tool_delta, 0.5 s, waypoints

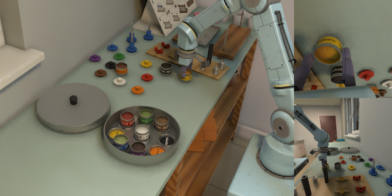R 193 874 1358, 0 100 0, -45 0 -89, 57. Camera 920, 3 59 80, 100 -5 0

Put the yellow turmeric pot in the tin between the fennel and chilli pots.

R501498508500500500484
